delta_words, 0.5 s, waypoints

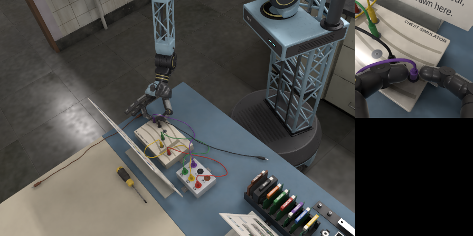R -255 1099 910, -29 61 -74, -93 0 36, 15, tips 0 -20 158, 30 122 159, 0 18 160, -30 117 162. Base. Camera 1157, -10 77 63, 99 13 0

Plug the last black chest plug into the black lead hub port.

R right 4 up 6 away 8 tipaway 0 open 3t500498501i500503498m500502501r500507494 B500500500
